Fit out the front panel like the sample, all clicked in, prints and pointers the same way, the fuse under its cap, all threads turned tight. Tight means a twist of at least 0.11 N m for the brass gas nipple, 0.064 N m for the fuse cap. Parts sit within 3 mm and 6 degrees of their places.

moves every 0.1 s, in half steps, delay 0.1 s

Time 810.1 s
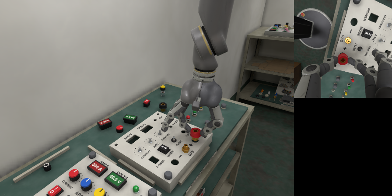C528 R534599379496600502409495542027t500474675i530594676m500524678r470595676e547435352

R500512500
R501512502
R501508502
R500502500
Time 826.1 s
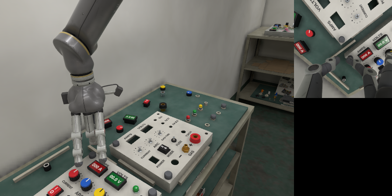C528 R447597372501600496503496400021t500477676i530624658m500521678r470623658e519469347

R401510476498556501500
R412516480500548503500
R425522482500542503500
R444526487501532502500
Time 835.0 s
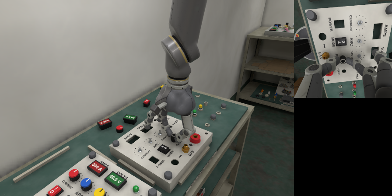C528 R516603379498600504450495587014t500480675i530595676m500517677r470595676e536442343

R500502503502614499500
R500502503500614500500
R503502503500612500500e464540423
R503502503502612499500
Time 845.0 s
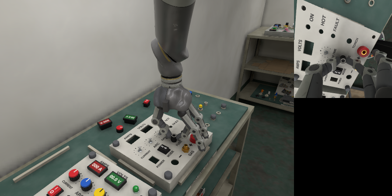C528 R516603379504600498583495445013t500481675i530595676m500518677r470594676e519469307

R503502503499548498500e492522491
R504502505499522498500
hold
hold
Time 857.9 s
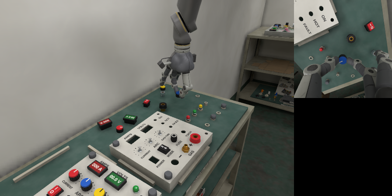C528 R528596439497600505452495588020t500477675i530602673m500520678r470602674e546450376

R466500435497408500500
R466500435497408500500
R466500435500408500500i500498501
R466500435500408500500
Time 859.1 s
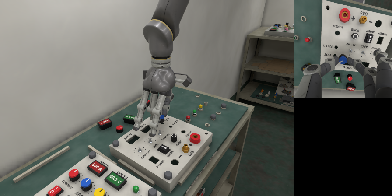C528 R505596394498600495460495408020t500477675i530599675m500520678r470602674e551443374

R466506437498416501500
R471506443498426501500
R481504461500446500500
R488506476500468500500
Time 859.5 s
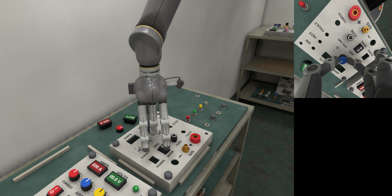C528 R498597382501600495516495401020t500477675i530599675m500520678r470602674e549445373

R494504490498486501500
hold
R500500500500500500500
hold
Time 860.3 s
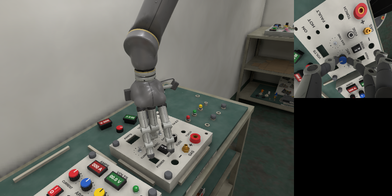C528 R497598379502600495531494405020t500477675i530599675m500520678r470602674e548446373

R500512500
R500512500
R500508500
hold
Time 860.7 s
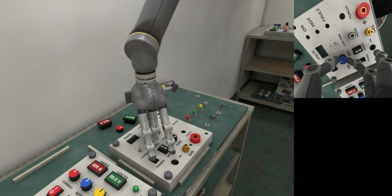C528 R497601379502600495533494406020t500477675i530599675m500520678r470602674e547447374

hold
hold
R500506500
R500510500t500506498i500499500m500491497r500505497
R500510500t500502499m500497499r500502499
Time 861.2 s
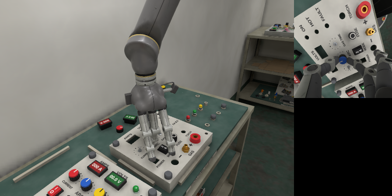C528 R497602379502600495533494406020t500477675i530599675m500520678r470602674e546448374

Rt500499500i500501500m500501500r500500501
R501502502t500498500i500501500m500502500
Rt500497500m500503500r500499500
Rt500497500m500503500r500498501
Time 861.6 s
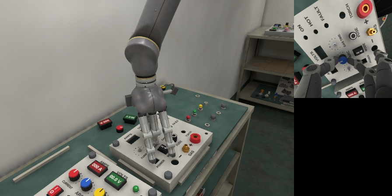C528 R497603379502600495533494406026t500474676i530599675m500523678r470601674e546449375

Rt500497500i500504497m500503500r500502499
Ri500513492r500513492
Ri500516490r500514491
R500496500i500516489m500501500
R500482500503500500500i500513490r500507495
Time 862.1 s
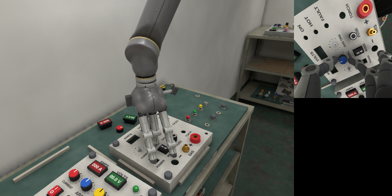C528 R497603379502600495533494406031t500472676i530613667m500526678r470613667e546449374

R502468499504500502500t500504500i500510492m500496500r500511491
R502474496m500495500
Rt500504500m500495500
R500498500t500504500m500495500
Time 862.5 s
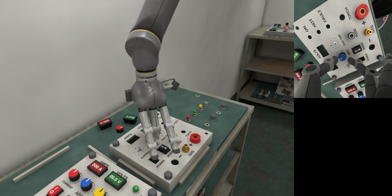C528 R497598379501600497533497406026t500474676i530624658m500523678r470621660e548445372

R500496500t500504500m500495500
Rt500504500m500495500
R500498500t500504500m500495500
Rt500504500m500495500
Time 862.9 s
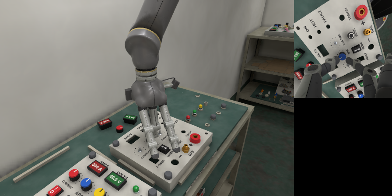C528 R497597378501600497533496406016t500478675i530625657m500517678r470623658e548444372

R500502500t500504500m500495500
Rt500504500m500495500
R500502500t500504500m500495500
R500504500t500504500m500495500
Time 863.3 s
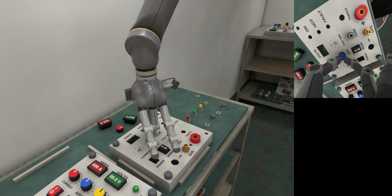C528 R497597379501600497533496406005t500483675i530625657m500512678r470623658e548445372

R500506500t500504501
R500510500t500504501
R500514500t500505500
R501518502t500502499m500496499
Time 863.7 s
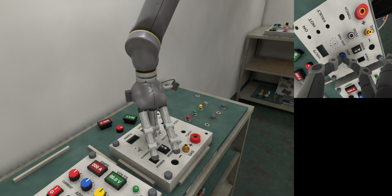C528 R497599378501600497533496406000t500487676i530625657m500508678r470623658e547446372

R501524502t500505497i500497502m500491497r500499501
R501530502t500508496i500493506m500486495r500494505
R501532502t500509496i500493506m500486494r500491508
R501532502i500492506r500491507
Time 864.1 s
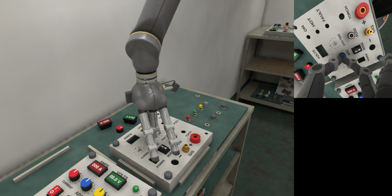C528 R497600378501600497533497406000t500487676i530620661m500506677r470620661e546446372

R501530502i500492506r500492506
Ri500492506m500487496r500494504
Ri500492505
R503526500i500492505
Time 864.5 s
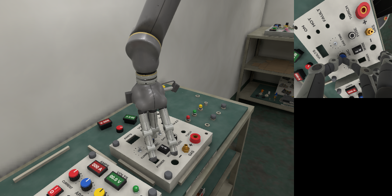C528 R497600379501600497533497406000t500488675i530612667m500507676r470608670e546446372

R502508499r500502498
R501488502i500496502r500505496
R500480516500504500500t500501498i500503498m500497498r500510493
R500480534500510500500t500489500i500514491m500513500r500516488
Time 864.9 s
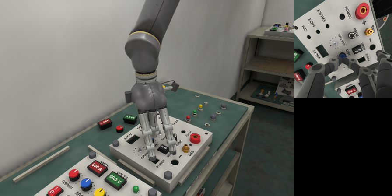C528 R497599379501600497533496406000t500487675i530604672m500505677r470603673e547446372

R499490564499518498500t500480500i500520486m500525501r500515489
R495500590497526500500t500481501i500515488m500524502
R495502609498534501500i500506495r500508494
R495500616500536500500i500505496
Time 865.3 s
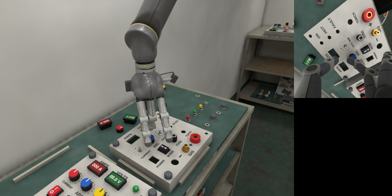C528 R496596392501600496521496402030t500472676i530620661m500526678r470615666e551447378

R497502618500536500500r500505496e504534539
R495508619500536500500r500505496
R494514617501536502500r500505495
R495520619501536502500
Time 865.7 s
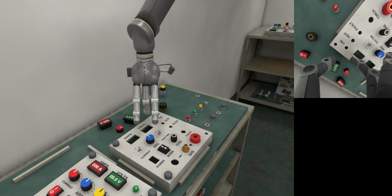C528 R495597421500600495489495401042t500466676i530623659m500532678r470621660e552458390

R498524619500536500500r500505496
R497526615500534500500
R496524598501528502500
R498522572501522502500r500503497
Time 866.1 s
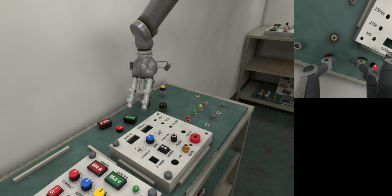C528 R494603446499600494463494407042t500466676i530623659m500532678r470623659e552473399

R498514541503514500500
R497508515
R498504504r500503497
R498502501501500502500
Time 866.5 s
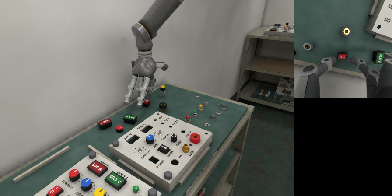C528 R494605454498600495455495411042t500466676i530623659m500532678r470622659e551478401

R500500500
hold
R500502500
R500518500
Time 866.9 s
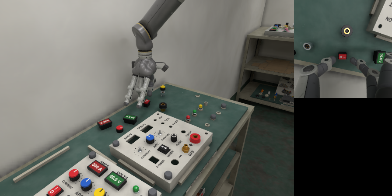C528 R493606454498600495455495411042t500466676i530623659m500532678r470622659e551478401

R500534500t500501500i500502498m500498500r500503497
R502536499t500504499i500501499m500494498r500502498
R500526500t500504500i500502498m500496500r500503497
R500512500t500505500m500495500
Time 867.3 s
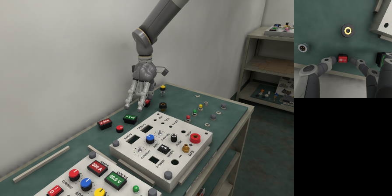C528 R494612454498600495455495411037t500468676i530622659m500528677r470621660e550483402

Rt500504500
Rt500505500m500495500
Rt500501499m500497499
Rt500504498i500500499m500492497r500501499
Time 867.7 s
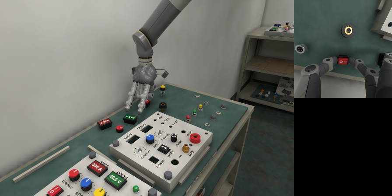C528 R493613454498600495455495411031t500471676i530622660m500526678r470621660e550484402

Rt500508497i500496503m500486495r500497502
Rt500510497i500493506m500486495r500493505
R500490500i500494505m500487496r500493505
R500476497500502500500i500495503r500496503
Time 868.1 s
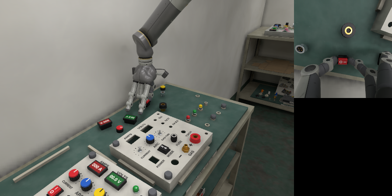C528 R493613454498600495455495411029t500472675i530615665m500524677r470614666e550484402

R503452485500510500500i500496503r500499500
R503434463499518498500i500498501r500501499
R503426432497536497500
R506432404498552494500
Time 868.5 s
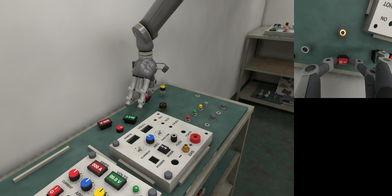C528 R494603451497600495449495414029t500472675i530608670m500524677r470605672e551474399

R506448383495562494500i500496502r500504497
R508468376493568495500i500494503
R508486376493570495500i500494503e480440426
R508496376493568495500i500494503
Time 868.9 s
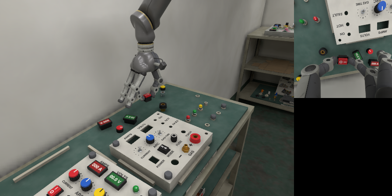C528 R495592427498600494416495446029t500472675i530605672m500524677r470603674e550454384

R508500373492568496500i500494503
R510500374493568498500
R509500377493568498500i500495502
R510502374492568499500
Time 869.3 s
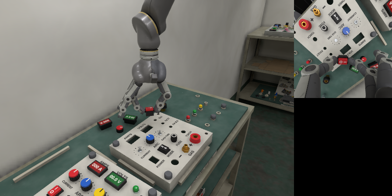C528 R497591399495600491400495496029t500472675i530598675m500524677r470602674e547443369

R508508373493568501500
R508516379493566501500
R508530397493556501500
R505542422496542501500
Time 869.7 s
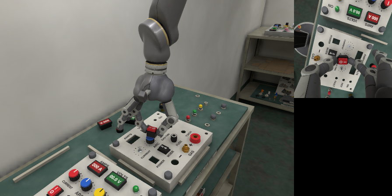C528 R499593371490599490412496547029t500472675i530595676m500524677r470602674e545437355

R504538455498524501500
R502526480498512501500
R502512496
hold
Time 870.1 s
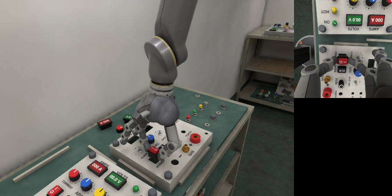C528 R500601360487599491425496566029t500472675i530595676m500524677r470602674e541441354

hold
R499502498
R497506500
R498508501
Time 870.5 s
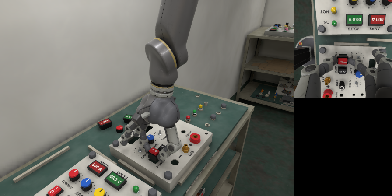C528 R500602360487599491425496566029t500472675i530595676m500524677r470602674e541441354

R500506500
R501504502
hold
R500502500506500495500
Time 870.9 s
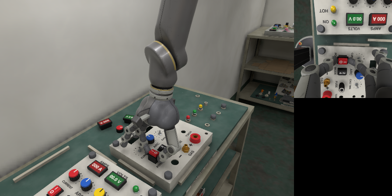C528 R500603360487599491425496566029t500472675i530595676m500524677r470602674e540442355

R499504496512500490500
R495504491517500486500
R495504494517502486500
R497502497
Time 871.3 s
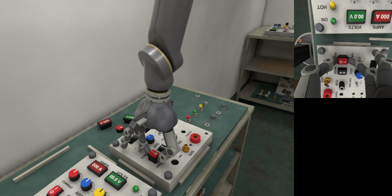C528 R499604359495600500424496565029t500472675i530595676m500524677r470602674e533444336

hold
hold
R499500498
Rt500506498m500490497r500505497
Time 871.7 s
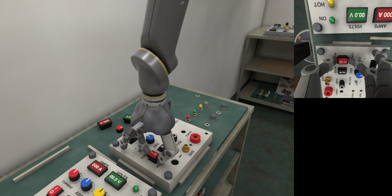C528 R499604359497600502425496566029t500472675i530595676m500524677r470602674e532444334

R500500500502498499500t500502499m500497499r500502499
Rt500499500m500501500r500500501
Rt500498500m500502500r500499501
Rt500497500m500502500
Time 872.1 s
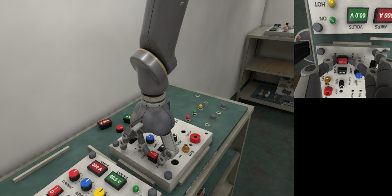C528 R499604359497600503424496565032t500471675i530595676m500526678r470602674e532444333

Rt500498500
Ri500505497m500502500r500504498
Ri500516491m500502500r500513491
Rt500499500i500517491m500502500r500514490
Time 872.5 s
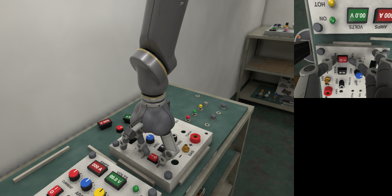C528 R499604359497600503424496565036t500469675i530597675m500528678r470605672e532444333

R500498500i500520487r500510493
R500486503i500515489r500513489
R500476503t500503500i500512491m500497500r500512490
R500480500t500504500m500496500
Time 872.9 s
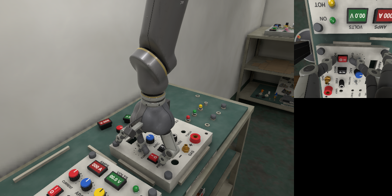C528 R499603359497600503424496565038t500468675i530618662m500529678r470615665e533444333

R499492498m500496500
R497498500t500504500m500496500
R498496501t500504500m500496500
Rm500496500
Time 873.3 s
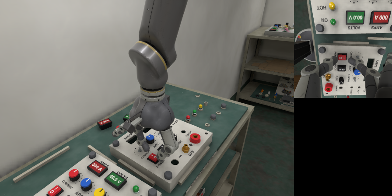C528 R499600359497600503424496565028t500473675i530625657m500524678r470624658e534442331

R503496500t500504500m500496500
R500496500t500504501m500496501
Rm500496501
Rt500504500m500495500
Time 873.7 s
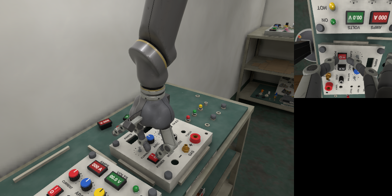C528 R499600359497600503424496565020t500476675i530625657m500520678r470624658e535441331

R500502500t500505500m500494500
Rt500505500m500494500
R500504500t500505500m500494500
Rt500505500m500494500
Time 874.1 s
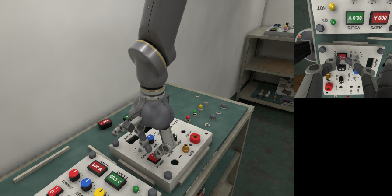C528 R499600359497600503424496565009t500481676i530625657m500514679r470624658e535442331

R503504500t500505500m500494500
R502510499t500505500
R500516500t500505500
R498518501t500501499m500497498
